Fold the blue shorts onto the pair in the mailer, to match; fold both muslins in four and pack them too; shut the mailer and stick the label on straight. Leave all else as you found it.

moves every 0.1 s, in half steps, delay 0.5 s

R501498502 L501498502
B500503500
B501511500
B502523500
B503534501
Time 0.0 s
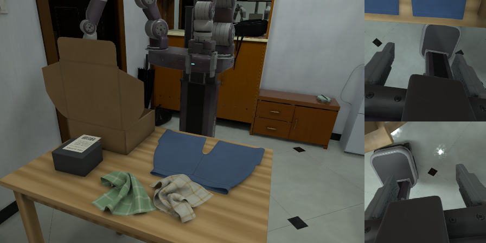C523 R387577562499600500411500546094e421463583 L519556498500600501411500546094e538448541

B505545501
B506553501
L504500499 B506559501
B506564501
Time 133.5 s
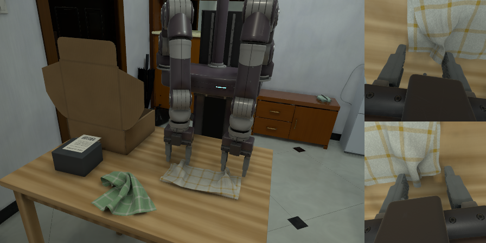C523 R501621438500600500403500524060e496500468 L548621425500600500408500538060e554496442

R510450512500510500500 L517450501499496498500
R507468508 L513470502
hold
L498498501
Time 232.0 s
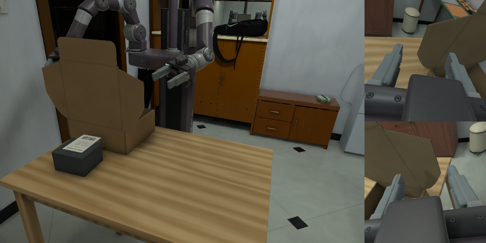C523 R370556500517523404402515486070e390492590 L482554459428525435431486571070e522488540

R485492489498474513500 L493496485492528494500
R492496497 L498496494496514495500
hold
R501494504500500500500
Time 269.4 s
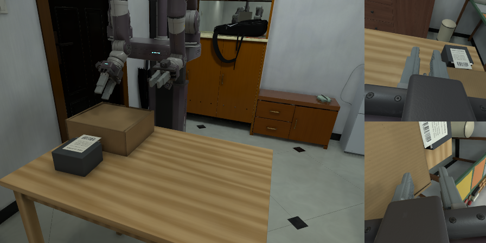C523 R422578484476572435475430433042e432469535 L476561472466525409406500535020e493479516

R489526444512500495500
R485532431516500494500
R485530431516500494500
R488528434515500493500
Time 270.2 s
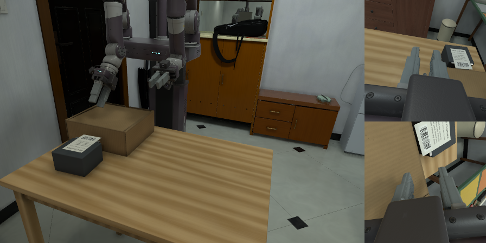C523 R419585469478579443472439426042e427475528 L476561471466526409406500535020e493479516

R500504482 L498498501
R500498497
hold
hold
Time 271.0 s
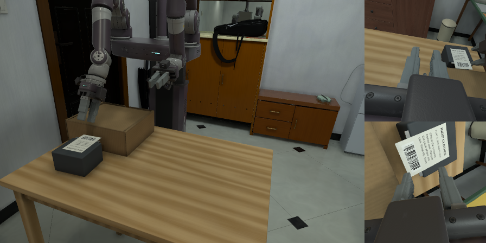C523 R416592453482587453470450419042e423485520 L476561471466525409406500535020e493479516

R498526507
R503510513
R506498519
R507498520
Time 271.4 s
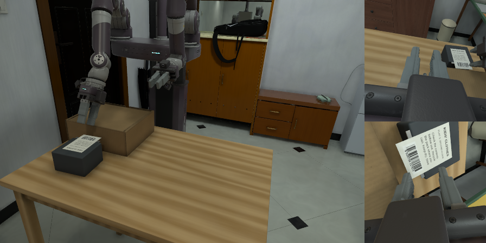C523 R415597453482587453470450419042e422489519 L476561471466526409406500535020e493479516

R505500522
R504500520
R504500520
R507498520
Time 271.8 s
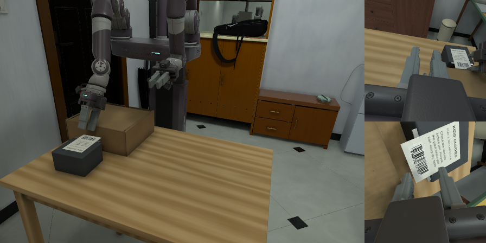C523 R415600454482586453470450419042e423491519 L476561471466526409406500535020e493479516

R507498520
R506500519
R503500516
hold
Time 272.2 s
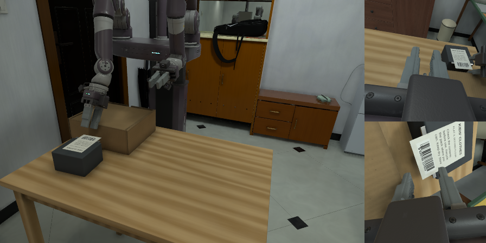C523 R417600458482586453470450419042e423490519 L476561471466526409406500535020e493479516

hold
hold
hold
hold
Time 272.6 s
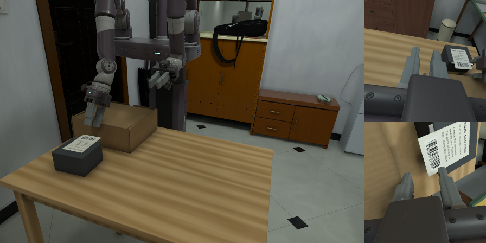C523 R418600461482586453470450419042e425489521 L476561471466525409406500535020e493479516

R501500492500496500500
R502500477500492500503
R502496469499490498500
R504498470499490498500
R502506475
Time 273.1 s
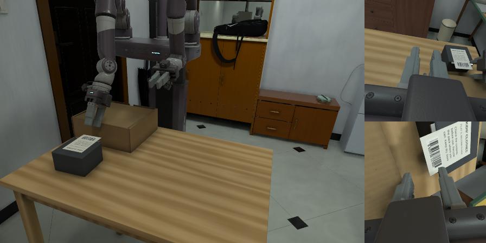C523 R418600461482587453470450419042e425489521 L476561471466526409406500535020e493479516

R498518483
R495522485
R495524485
R497524487
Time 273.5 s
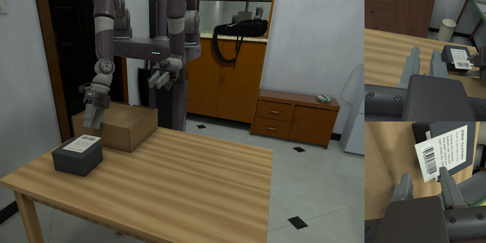C523 R419600457485587452474450417045e424490520 L476561471466526409406500535020e493479516

R497522487
R495510485
R494502487
R497490490
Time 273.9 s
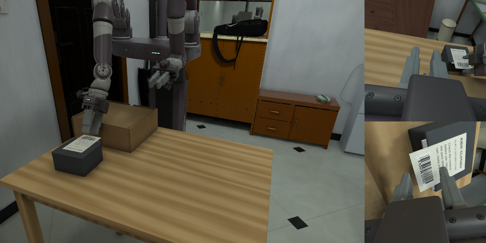C523 R418605452486587452476450417045e423497517 L476561471466526409406500535020e493479516

R499484496
R498482494
R498484494
R498486494
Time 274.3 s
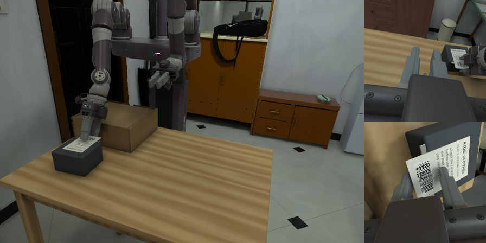C523 R417609449486587452475450417045e422502517 L476561471466526409406500535020e493479516

R497490497
R497494497
hold
hold
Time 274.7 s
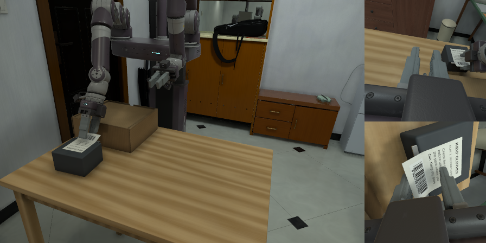C523 R417606447486587452476450417045e422500517 L476561471466525409406500535020e493479516

hold
R497498503495500504494
R498494504491500505489
R498494504488500505500
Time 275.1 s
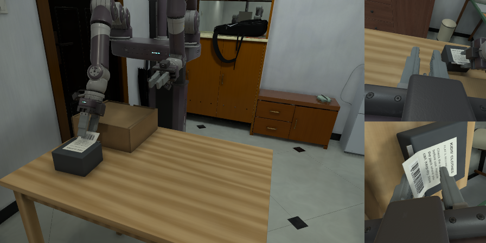C523 R417604447486587452476450417045e422499517 L476561471466525409406500535020e493479516

R501492504487500503493
R501492504489500502500
R501494504489500502493
R500496506489500502500
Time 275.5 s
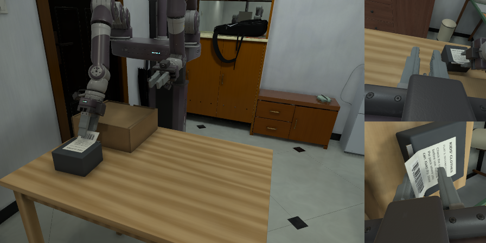C523 R417604447485585450477447418034e422499517 L476561471466525409406500535020e493479516

R500496506490500503494
R501498504491500502500
R501500507496500501495
R501502507500500500500
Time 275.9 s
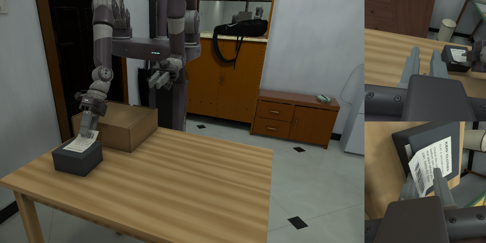C523 R417603447483581443478441423020e423498518 L476561471466526409406500535020e493479516

R501502507500500500492
R501502507
R502502509
R501500507
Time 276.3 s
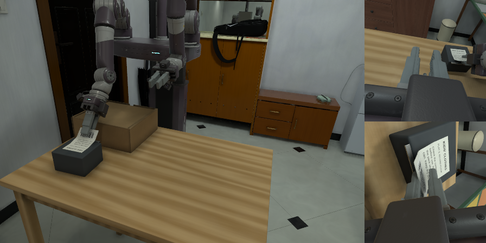C523 R417603448482576438479435427008e424498518 L476561471466526409406500535020e493479516

hold
hold
hold
hold
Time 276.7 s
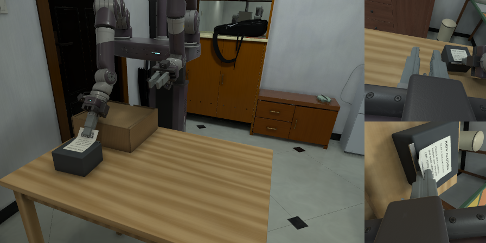C523 R417603449482576438479435427000e424499518 L476561471466526409406500535020e493479516

hold
hold
R498498501
hold
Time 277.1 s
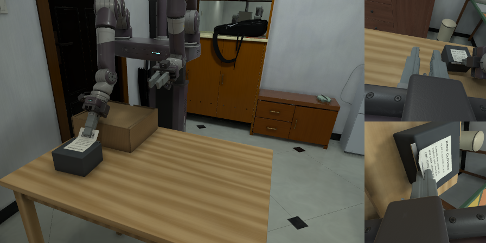C523 R418604449482576438479435427000e424499518 L476561471466526409406500535020e493479516

R497496503
hold
R498498501
hold
R500488500
R497478497
R498474494497500500500
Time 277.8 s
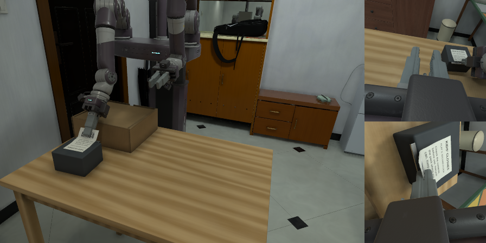C523 R417604449482576438479435427000e424499518 L476561471466526409406500535020e493479516

R496474495496500501500
R498472494
R496472493496500501500
R496472493496500501500
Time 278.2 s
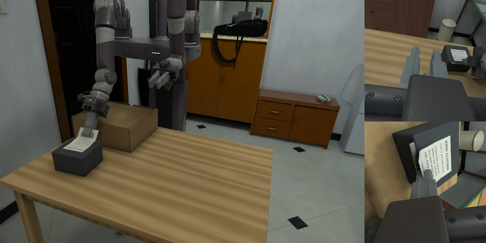C523 R417602449482576438479435427000e424497519 L476561471466526409406500535020e493479516

R496470493496500501500
R496470493496500501500
R496472495494500502500
R497466497493502504500
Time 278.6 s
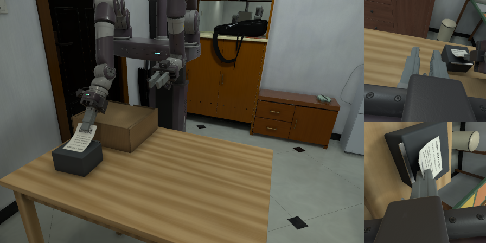C523 R417597447482575436479434428000e424493519 L476561471466525409406500535020e493479516

R498460501491504502500
R497458503491504502500
R497458505491502502500
R502460517491504502500
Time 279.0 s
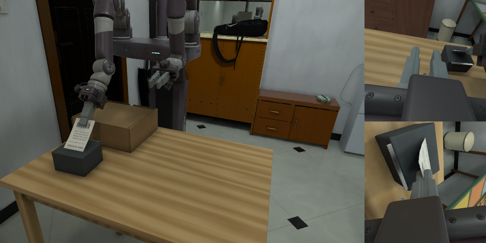C523 R416591445481572434480431430000e423490520 L476561471466526409406500535020e493479516

R506462529490504503500
R506464534491504505500
R505466533493504504500
R503478521496504501500
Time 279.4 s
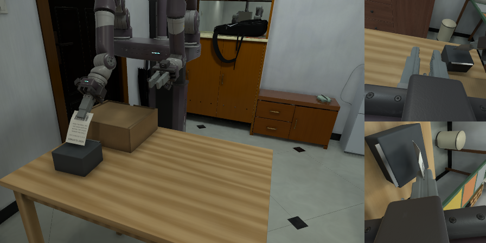C523 R416583445478568430480427435000e424484522 L476561471466525409406500535020e493479516

hold
hold
hold
R500498503 B499500500
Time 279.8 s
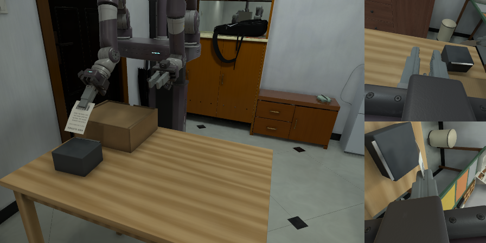C523 R417576450475563426480422440000e426478525 L476561471466525409406500535020e493479516

B491500500
B477500500
B462500499
B450500499
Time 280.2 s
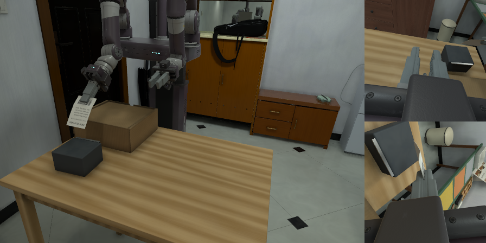C523 R417574452474562426479421442000e427476526 L476561471466526409406500535020e493479516

B445500499
B448500500
B458500500
R494506490500500500500 B472500500
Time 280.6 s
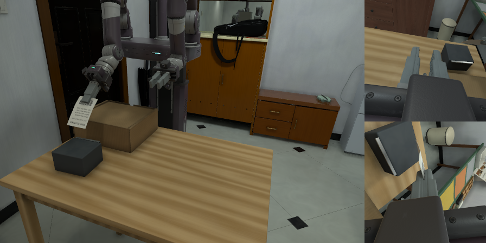C523 R418574455474562426479422441000e429476530 L477562474466526410406500535020e495479520

B487500500
hold
hold
hold
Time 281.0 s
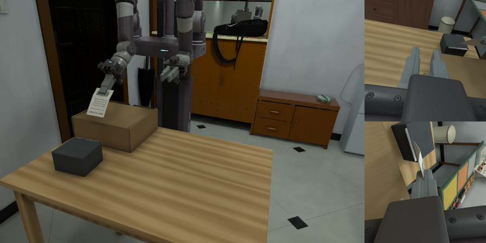C523 R428573481474561425480421442000e438476554 L486561499466525409406500535020e504479544

hold
R502494509
hold
hold
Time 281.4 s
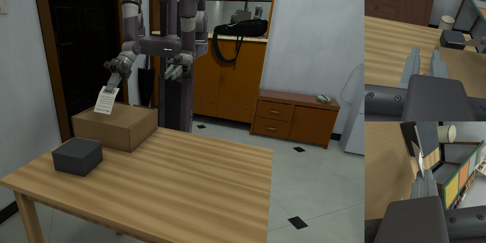C523 R429574484474561426480421442000e439476557 L487561502466526410406500535020e505479547

hold
R499502511 L477512488505512496496
R503504521 L455524478511526491493
R502506524498500501500 L445528473514530488500
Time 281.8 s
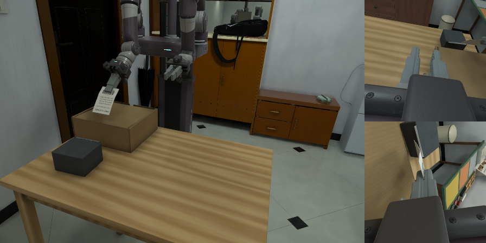C523 R429573484474561425480421442000e440476557 L488561503466525409406500535020e505479547

R501506523 L445528473514532488497
R500506524497500500500 L445530473514532488500
R500508524 L447530472514532488500
R500508524 L447528475514532488500
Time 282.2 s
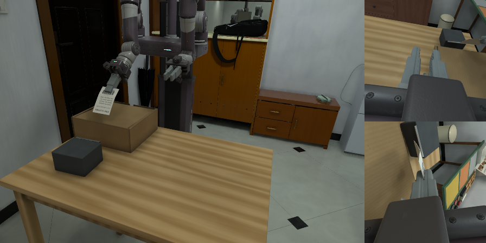C523 R429574484474561426480421442000e440476558 L486563501463527411408501538016e505479546

R501506523498500501500 L447528475514532488497
R501506523 L448528476514532488500
R501506523 L449528475514532488497
R501506523497502500500 L449528475514532488500
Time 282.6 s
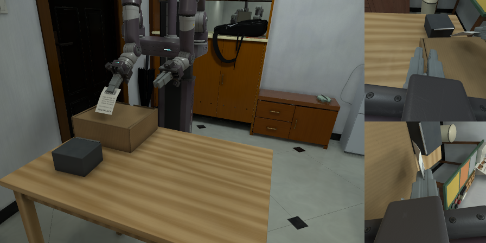C523 R430576490474560425480420443000e441477558 L473570494446540426420503560010e505479541

R501508523 L454526477514528488500
R500504516 L471516488509518492500
hold
R498498504 L500498503
